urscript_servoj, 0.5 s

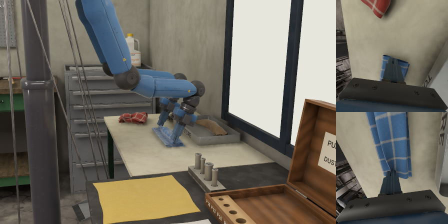R joints -14 14 70 6 -108 105, 414 -112 835, -41 0 -91, 91 -2 -41, 2. L joints -11 14 70 5 -108 -80, 419 132 835, -41 0 -91, 91 -2 -41, 2. Torso joints 786. Base. Camera -31 -1522 1289, 27 93 -23, 96 -28 1
servoj([-0.2388, 0.2474, 1.2233, 0.1029, -1.8771, 1.8406]) # right
rq_move(248) # right
servoj([-0.1895, 0.2490, 1.2217, 0.0847, -1.8817, -1.3920]) # left
rq_move(249) # left
set_torso([0.786])
set_base([0.000, 0.000, 0.0000])

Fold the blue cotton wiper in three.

servoj([-0.2407, 0.2580, 1.1915, 0.0985, -1.8479, 1.8404]) # right
rq_move(255) # right
servoj([-0.1919, 0.2565, 1.1948, 0.0771, -1.8522, -1.3909]) # left
rq_move(255) # left
